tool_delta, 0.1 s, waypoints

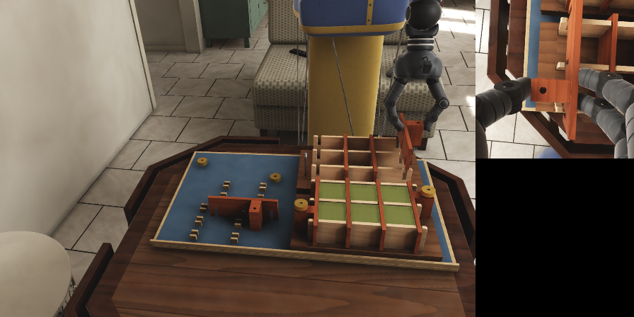R 397 578 945, -7 93 -35, -98 -1 18, 44, tips 0 -34 176, 15 32 178, -15 32 178. Camera 1493, -5 57 82, 100 8 0

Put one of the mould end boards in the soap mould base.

R497501505500500500486t500524492i500480494m500479494
